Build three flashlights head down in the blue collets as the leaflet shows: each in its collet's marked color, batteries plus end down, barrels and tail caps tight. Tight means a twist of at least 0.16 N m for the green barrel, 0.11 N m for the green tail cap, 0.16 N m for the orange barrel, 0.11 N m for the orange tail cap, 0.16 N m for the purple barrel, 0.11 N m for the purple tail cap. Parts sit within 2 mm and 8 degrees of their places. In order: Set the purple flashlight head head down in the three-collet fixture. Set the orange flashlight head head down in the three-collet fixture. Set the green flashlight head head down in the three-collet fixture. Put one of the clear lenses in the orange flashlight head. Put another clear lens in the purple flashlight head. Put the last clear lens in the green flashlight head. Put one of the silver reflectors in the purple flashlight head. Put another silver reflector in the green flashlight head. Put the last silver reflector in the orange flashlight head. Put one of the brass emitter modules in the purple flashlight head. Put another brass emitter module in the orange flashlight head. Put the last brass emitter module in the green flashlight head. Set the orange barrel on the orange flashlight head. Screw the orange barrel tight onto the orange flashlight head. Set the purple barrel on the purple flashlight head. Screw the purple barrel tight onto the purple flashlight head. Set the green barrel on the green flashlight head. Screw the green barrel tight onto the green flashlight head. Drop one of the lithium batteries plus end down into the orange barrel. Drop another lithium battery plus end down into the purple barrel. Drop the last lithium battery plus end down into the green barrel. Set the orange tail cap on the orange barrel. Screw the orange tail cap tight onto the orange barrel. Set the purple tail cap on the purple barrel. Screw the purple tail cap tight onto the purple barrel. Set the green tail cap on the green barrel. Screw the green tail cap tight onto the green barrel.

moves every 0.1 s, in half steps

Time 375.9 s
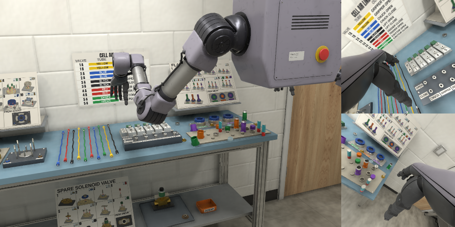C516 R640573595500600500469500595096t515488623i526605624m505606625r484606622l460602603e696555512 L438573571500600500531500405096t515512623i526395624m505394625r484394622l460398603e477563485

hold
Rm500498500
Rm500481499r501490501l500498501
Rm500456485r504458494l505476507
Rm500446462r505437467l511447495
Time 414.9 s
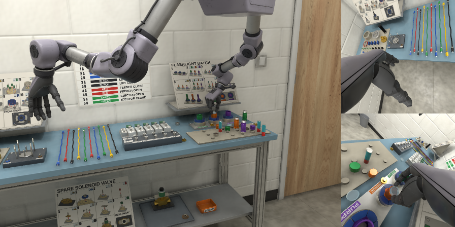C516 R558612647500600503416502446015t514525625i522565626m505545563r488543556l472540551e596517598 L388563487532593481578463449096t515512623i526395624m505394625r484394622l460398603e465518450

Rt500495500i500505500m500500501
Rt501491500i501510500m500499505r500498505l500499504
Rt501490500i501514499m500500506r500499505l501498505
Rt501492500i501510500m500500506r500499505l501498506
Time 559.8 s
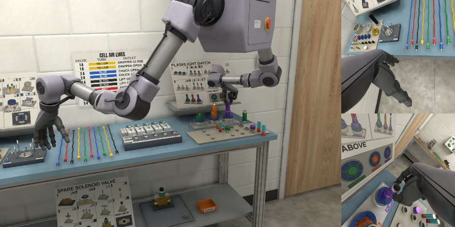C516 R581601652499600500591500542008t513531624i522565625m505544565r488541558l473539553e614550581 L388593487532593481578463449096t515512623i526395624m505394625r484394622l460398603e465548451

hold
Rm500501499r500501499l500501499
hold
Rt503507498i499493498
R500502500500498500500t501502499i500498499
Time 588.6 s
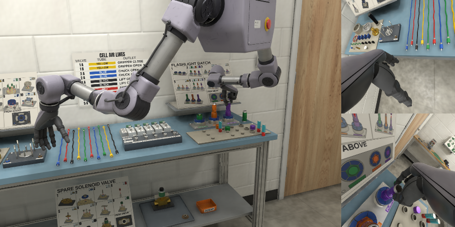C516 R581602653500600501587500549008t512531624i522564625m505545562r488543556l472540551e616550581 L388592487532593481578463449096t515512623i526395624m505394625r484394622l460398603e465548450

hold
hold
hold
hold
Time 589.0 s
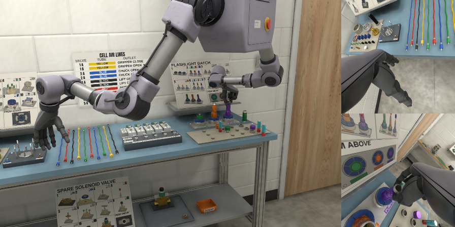C516 R581602653500600501584500554009t514531624i522564625m505545562r488543556l472540551e617550580 L388593487532593481578463449096t515512623i526395624m505394625r484394622l460398603e465548450

Rt509530488i498472487
R499500499500498500500t504513496i499487496
Rt499500500i500501500
Rt500499500
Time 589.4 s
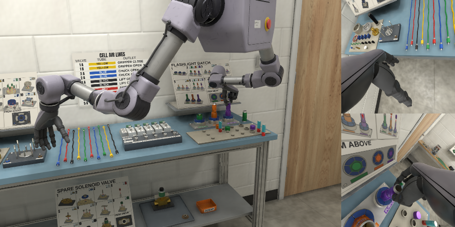C516 R581602652500600501584499555011t513529624i522566625m505545562r488543556l472540551e618550580 L388593487532593481578463449096t515512623i526395624m505394625r484394622l460398603e465548450

hold
Rt501499500i500499500
Rt501498500i500501500
R500500500500498500500t501493500i501506500m500499502r500499502l500499502
R500500500500490500500t501493500i501507500m500499506r500499505l500499504
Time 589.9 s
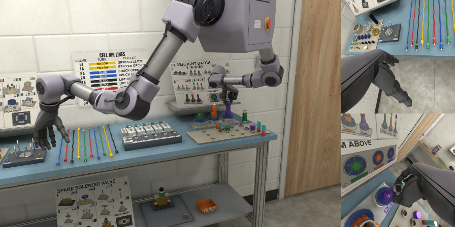C516 R581602652500600501584500554014t514527624i522567625m505545562r488543556l472540551e618549580 L388593487532593481578463449096t515512623i526395624m505394625r484394622l460398603e465548450

R501500501500478500500t501496500r500499505l501498505
R503500500500460500500i500501500m500500506r500499505l500499505
R503500500499448501500i500499500m500500506r500499504l500499504
R503500500499452501500i500498500r500499504l500500503
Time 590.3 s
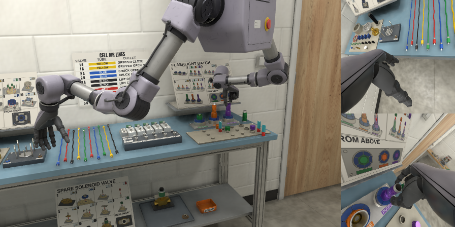C516 R581602652500600500571499570022t515522624i523573625m505544570r489541563l473538557e625546579 L388593487532593481578463449096t515512623i526395624m505394625r484394622l460398603e465548450

R501500501500464500500m500500503
R499500501500480500500
hold
hold
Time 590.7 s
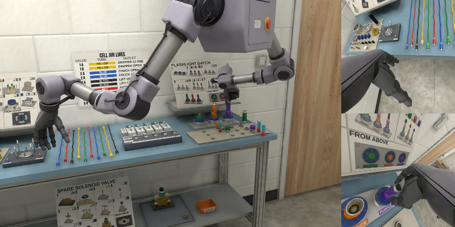C516 R581602653500600500554500584021t515522624i523571625m505544574r489540566l473538559e630542579 L388593487532593481578463449096t515512623i526395624m505394625r484394622l460398603e465548450

hold
R501500501
R504500504
hold
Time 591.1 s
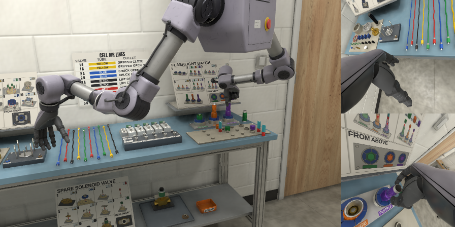C516 R582602653500600500554500584021t515522624i523571625m505544574r489540566l473538559e630542579 L388593487532593481578463449096t515512623i526395624m505394625r484394622l460398603e465548450

hold
hold
Rt500501500
R500500500501502501500t500504500i499496500
hold
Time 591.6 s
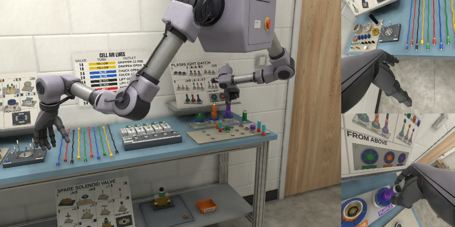C516 R582602653500600500555500584019t515523624i523570625m505544574r489540566l473538559e631541579 L388593487532593481578463449096t515512623i526395624m505394625r484394622l460398603e465548450

Rt500504500i499496500
Rt500503500i499496500
Rt500503500i500496500
Rt500504500i499496500
Rt501505499i500495499
R500500500499506499500t502518494i499482493m500500498r500500498l500500498
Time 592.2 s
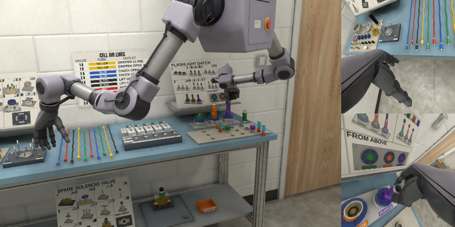C516 R582602653500600500555500583011t515528624i522564626m505544574r489540566l473538559e631541579 L388593487532593481578463449096t515512623i526395624m505394625r484394622l460398603e465548450

R500500500499510499500t504531488i498471486m500500497r500500497
R499500499500514500500t504534485i497468483m500500497r500500497l500500497
R499500499500516500500i497467483m500500497r500500497
R499500499500518500500t507533486m500500497r500500497l500500498
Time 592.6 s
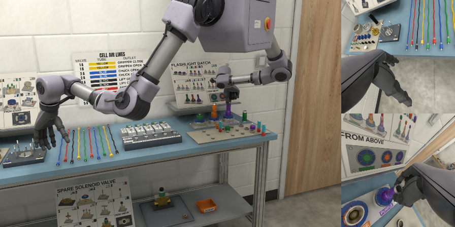C516 R582602653500600500564500577008t511530623i522563625m505544570r489541562l473538556e628544579 L388593487532593481578463449096t515512623i526395624m505394625r484394622l460398603e465548450

R499500499500518500500m500500497r500500497l500500498
R500500500500516500500t509533486m500500497r500501497l500500498
R500500500500516500500
R499500499500516500500t511534485m500500497r500501497l500501498
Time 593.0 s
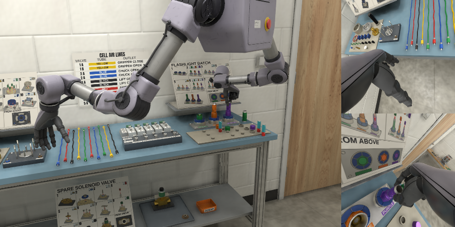C516 R581602653500600500573500569008t510530623i522562625m505544566r488541558l473538554e624546579 L388593487532593481578463449096t515512623i526395624m505394625r484394622l460398603e465548450

R499500499499516499500
R499500499499516499500
R500500500500516500500t512534485m500501498r500501499l500501498
R499500499500518500500
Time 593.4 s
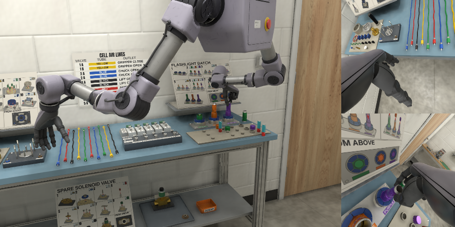C516 R581602653500600500580500560008t509530623i522562625m505544563r488542556l472539551e620548580 L388593487532593481578463449096t515512623i526395624m505394625r484394622l460398603e465548450

R499500499500516500500
R499500499499514501500
R501500499499510501500t515534485l500501500
R500500500500500500500
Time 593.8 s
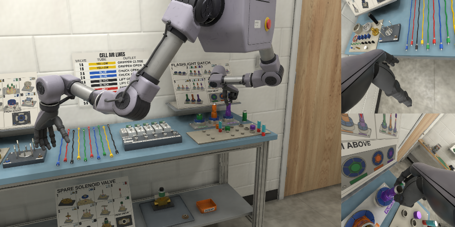C516 R581602653499600500584500554008t508530623i522562625m505545563r488543556l472540551e618549581 L388593487532593481578463449096t515512623i526395624m505394625r484394622l460398603e465548450

hold
hold
R499500499500500500500t516534484
hold
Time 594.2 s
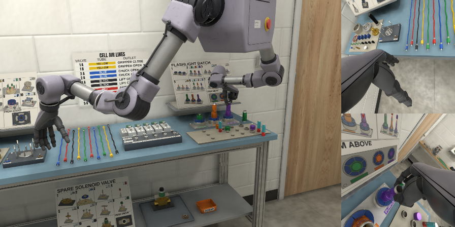C516 R581602653500600501583500556008t510530623i522562625m505545563r488543556l472540551e618549580 L388593487532593481578463449096t515512623i526395624m505394625r484394622l460398603e465548450

Rt513530488i498472487
R500500500t506513497i499488496
R500500500500500500500t499500500i500499500
Rt499499500i500500499
R500502500500502500500i500501500
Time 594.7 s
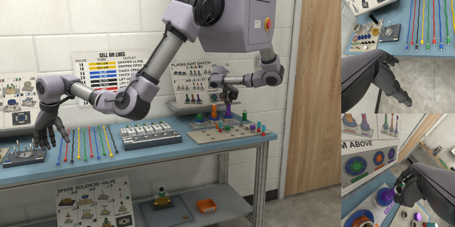C516 R581602653500600501583500556011t508528624i522564625m505545563r488543556l472540551e618549580 L388593487532593481578463449096t515512623i526395624m505394625r484394622l460398603e465548450

Rt501500500
R500500500t501498500i500502500
Rt503493500i501506500m500499502r500499502l500499502
Rt505489500i501511500m500499506r500499505l501498505
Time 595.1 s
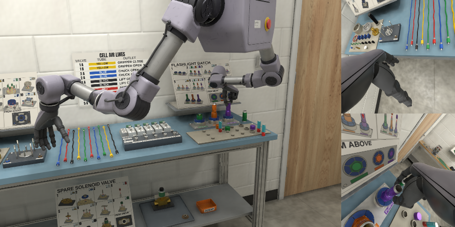C516 R581602653500600501583500555015t509526624i522567625m505544563r488542556l472540551e618549580 L388593487532593481578463449096t515512623i526395624m505394625r484394622l460398603e465548450

Rt504489500i501512500m500498507r500499505l501498506
Rt503492501m500499507r500499506l500499505
Rt502496501m500500505r500499505l500499503
Rr500499504l500500502
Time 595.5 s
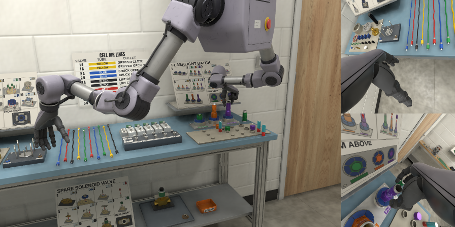C516 R581602653500600501583500555032t514514624i523579625m505543572r489541564l473538558e618549580 L388593487532593481578463449096t515512623i526395624m505394625r484394622l460398603e465548450

R500494500t501500500i500500501m500501502 L500494500
R500482500l500500501e501482501 L500482500e500482500
R500466500r500500501e500464500 L500466500e500464500
R500452500e500452500 L499452501e500452500
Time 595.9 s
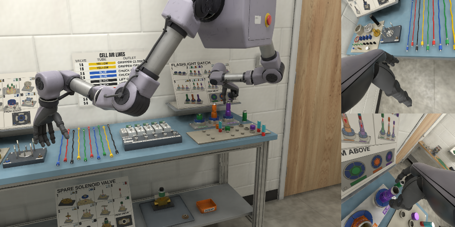C516 R581597653500600501583500555032t515514624i523579626m505544574r489540566l473538559e618546580 L388587487532593481578463449096t515512623i526395624m505394625r484394622l460398603e465545450

R500444500e504450504 L500444500e499452499
R500448500e504452504 L500448500e499454499
R500452500e501454504 L500450500e499454499
R500456500e499456501 L500456500e500456500
